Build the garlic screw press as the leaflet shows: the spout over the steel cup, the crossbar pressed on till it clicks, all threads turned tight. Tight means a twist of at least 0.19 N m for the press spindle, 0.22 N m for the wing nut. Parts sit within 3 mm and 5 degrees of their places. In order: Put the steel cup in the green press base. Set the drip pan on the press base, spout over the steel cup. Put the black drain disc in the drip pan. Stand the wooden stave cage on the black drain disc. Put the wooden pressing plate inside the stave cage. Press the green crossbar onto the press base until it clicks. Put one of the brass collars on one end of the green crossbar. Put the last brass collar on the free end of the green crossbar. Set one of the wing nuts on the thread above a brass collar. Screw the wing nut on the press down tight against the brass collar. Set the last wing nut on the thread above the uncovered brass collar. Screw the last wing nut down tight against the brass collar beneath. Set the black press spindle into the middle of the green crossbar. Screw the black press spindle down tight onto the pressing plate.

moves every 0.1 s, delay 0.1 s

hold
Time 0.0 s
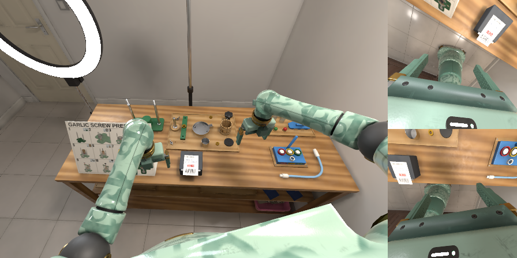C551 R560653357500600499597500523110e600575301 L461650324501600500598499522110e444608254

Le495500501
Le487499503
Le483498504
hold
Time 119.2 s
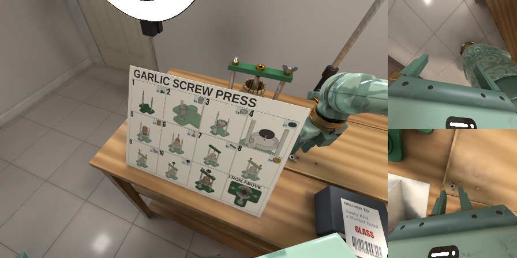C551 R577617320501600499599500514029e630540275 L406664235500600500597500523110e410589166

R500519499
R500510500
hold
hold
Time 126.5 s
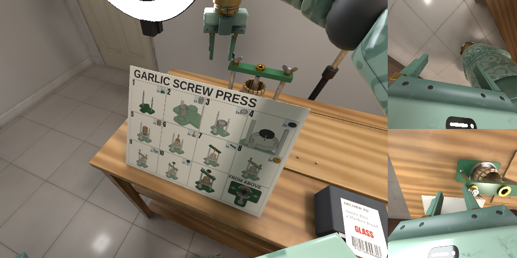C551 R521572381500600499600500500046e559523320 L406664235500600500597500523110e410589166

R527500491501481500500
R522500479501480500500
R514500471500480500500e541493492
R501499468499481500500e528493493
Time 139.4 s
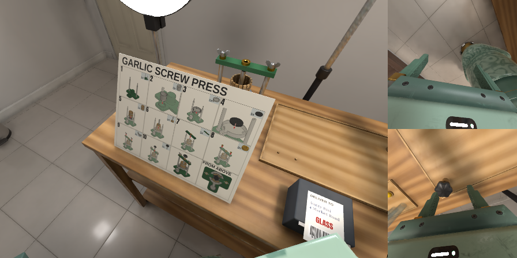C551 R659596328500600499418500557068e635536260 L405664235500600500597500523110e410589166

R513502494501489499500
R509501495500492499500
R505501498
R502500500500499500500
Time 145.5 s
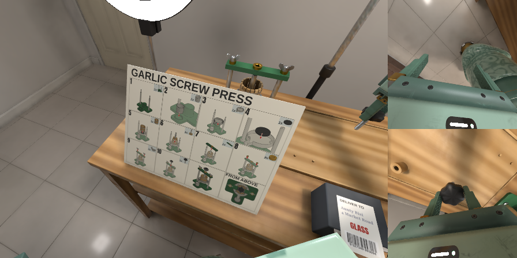C551 R628593340500600500406500467051e633537268 L405664235500600500597500523110e410589166

R460466515500490500500
R460466515500490500500
R460466515500490500500
R460465515500490500500
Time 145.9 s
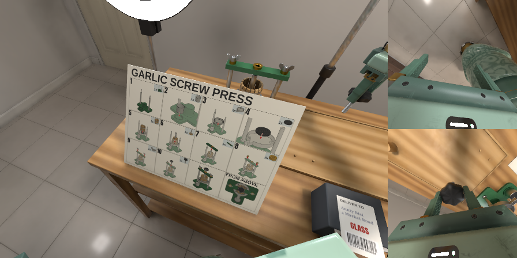C551 R611578347500600500412501453051e629537278 L405664235500600500597500523110e410589166

R460466515499490500500
R459466516499490500500
R459466516500490500500
R460466515500490501500e478479526
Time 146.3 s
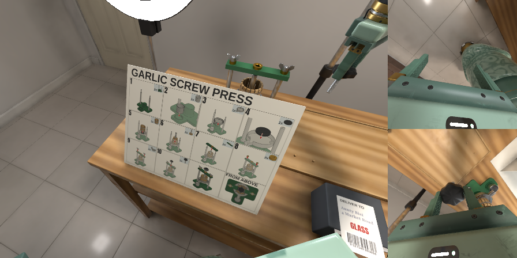C551 R594564354501600500419500441051e620534291 L406664235500600500597500523110e410589166

R460466514500490501500e476471525
R460467515500490500500e474467522
R458474516501489500500e471472521 Le500500500
R455480517501488500500
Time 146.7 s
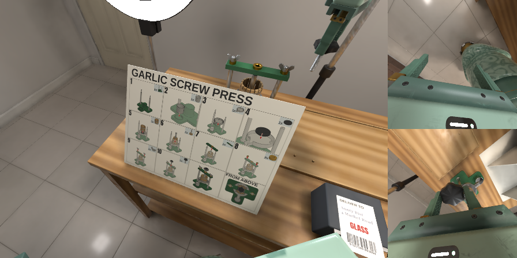C551 R574550361500600500431500428051e609522301 L405665235500600500597500523110e410589166

R453490517500488500500
R453497518500488500500
R459507516501490500500
R466513513501492501500
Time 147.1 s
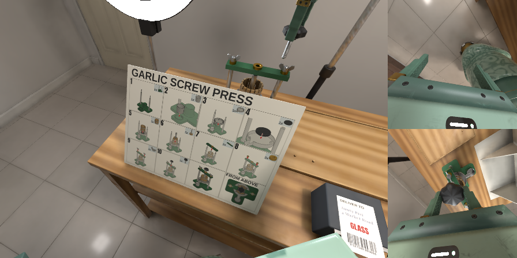C551 R557550367501600499442500418051e594519310 L406664235500600500597500523110e410590166

R476515509501494501500
R485513506500496500500
R493508503500498500500
hold
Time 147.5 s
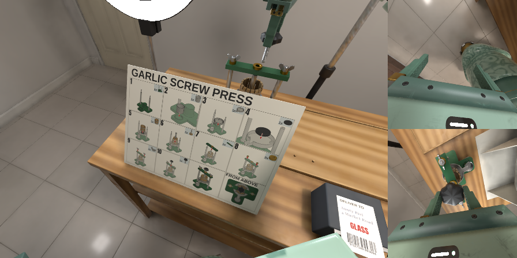C551 R550555370500600499448500415051e589523314 L406664235500600500597500523110e410589166

R500500499
hold
R499500500
R497501502501499500500
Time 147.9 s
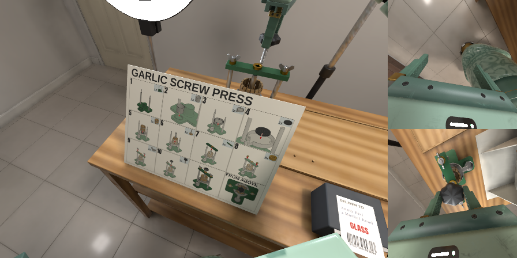C551 R549555370500600500448500415051e589523314 L406664235500600500597500523110e410590166

R494504504501497500500
R495507503501497500500
R498508501
R501505499500504500500
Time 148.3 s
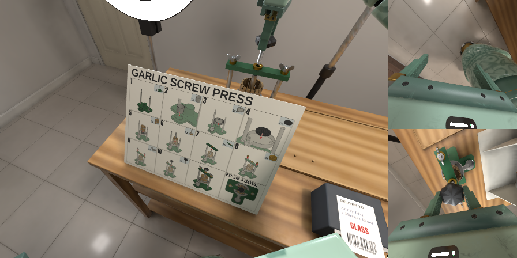C551 R548558372500600501451501413051e588525315 L406664235500600500597500523110e410589166

R501502499500512500500
R500501499500530500500
R500501499500546500500
R500501499500555500500
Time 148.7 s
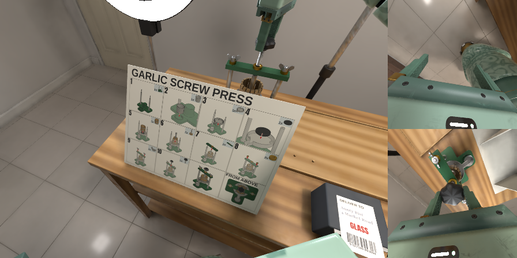C551 R548558372501600501416501446051e588523314 L405664235500600500597500523110e410590166

R500502499500556501500
R500502499500557501500
R500502499500556501500e501486496 Le500500499
R500502499500555501500
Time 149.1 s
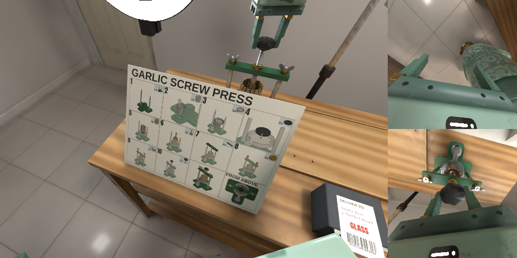C551 R548558372501600501401501515051e588517313 L406664235500600500597500523110e410590166

R500502499500556501500
R500502499500556502500
R500502499501556502500
R500502499501556501500e500486494
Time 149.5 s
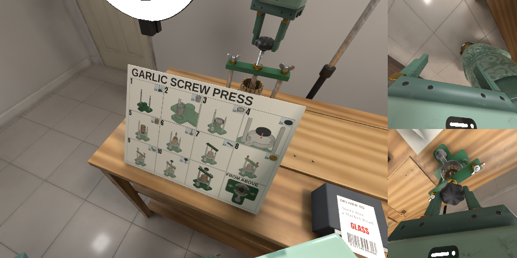C551 R548558372501600500451501587051e587512311 L406664235500600500597500523110e410589166

R500502499501556501500
R501502499501557501500
R501502499501556501500e502495497
R501502499501556501500e503500499
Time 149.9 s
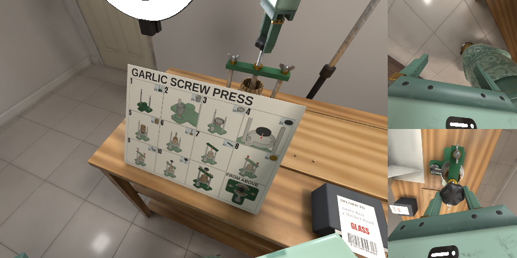C551 R548559372501600499530500595051e586508310 L406664235500600500597500523110e410590166

R501502499501556501500e504502499
R501502499501556500500e503503500
R501502499501556500500
R501502499501557500500e502501500
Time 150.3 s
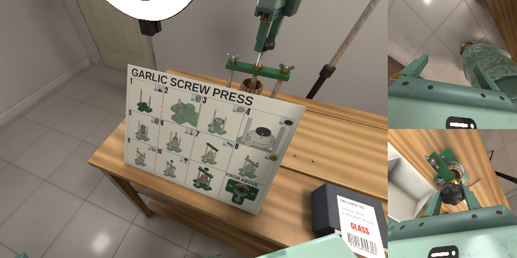C551 R548559372500600500585500553051e586508310 L406664235500600500597500523110e410589166

R501502498500556500500
R501502498500556500500e501500500
R501502498500556500500e502503501
R500502498500556500500e502503500
